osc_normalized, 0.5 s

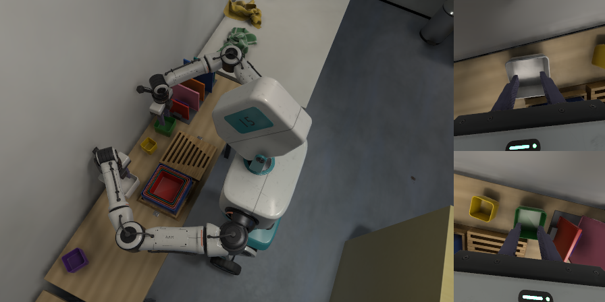R 537 -180 951, 0 0 -100, 5 -100 0, 39. L 557 157 921, 0 0 -100, -11 -99 0, 52. Base. Camera 94 427 2172, 9 -43 -90, -91 -39 10

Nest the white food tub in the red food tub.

[0.000, 0.000, 0.000, 0.000, 0.000, 0.000, 0.38, -0.004, 0.003, -0.101, 0.002, -0.008, 0.010, -0.20, 0.000, 0.000, 0.000]
